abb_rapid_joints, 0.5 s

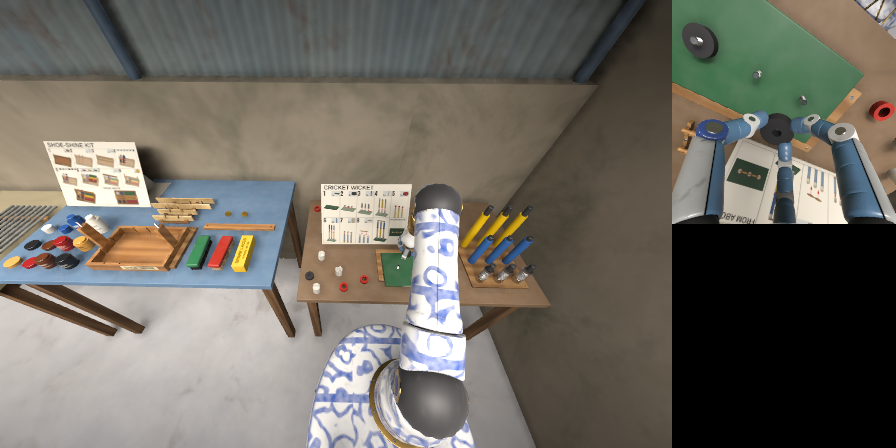R joints 9 61 -10 82 15 39 -116, 578 -139 103, 0 1 -100, 0 100 1, 30, tips 0 -29 147, 13 9 143, -21 14 146. Torso joints 575. Base. Camera 19 153 917, 66 2 -75, 2 -100 0
MoveAbsJ [8.6,61.1,-10.2,81.8,14.9,38.6,-115.6], vmax, fine, tool0;
g_MoveTo 30.3;
Set_thumb [0.0,-28.9,146.5];
Set_index [13.2,8.9,143.4];
Set_middle [-20.6,13.6,145.9];
Set_torso [574.5];
Set_base [0.0,0.0,0.0];

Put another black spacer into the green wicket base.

MoveAbsJ [14.2,64.2,-9.4,78.5,14.0,38.6,-119.6], vmax, fine, tool0;
g_MoveTo 15.3;
Set_thumb [0.0,-4.1,135.6];
Set_index [1.3,-1.0,136.9];
Set_middle [1.3,-12.6,128.9];
Set_base [0.3,0.1,0.0];
